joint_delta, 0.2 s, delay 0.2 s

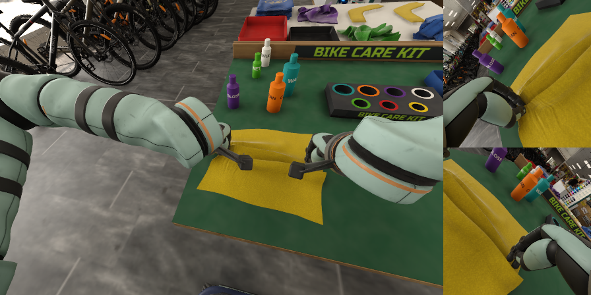R joints 123 64 -92 135 -146 94 -105, 499 -99 25, 0 0 -100, 100 -1 0, 0, tips 13 50 98, 18 38 101, 5 35 100. L joints 109 63 -77 133 92 -106 131, 504 96 22, 0 0 -100, -100 1 0, 0, tips 15 -41 100, 18 -50 105, 4 -54 104. Torso joints 81. Base. Camera 273 21 358, 58 20 -79, 21 -97 -9

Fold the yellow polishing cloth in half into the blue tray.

R515503511486527500479514t499474507i500516504m499518505 L516506507498523498494500t502477486i498525488m500508497 B500500500
